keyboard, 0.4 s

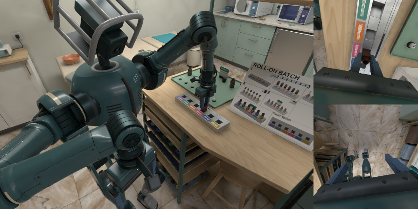R -71 454 251, 0 100 0, -64 0 -77, 110. L 243 614 804, 2 100 -6, 85 1 53, 25. Base. Camera 685, -2 60 80, 100 4 0

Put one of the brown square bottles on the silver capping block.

L> z17
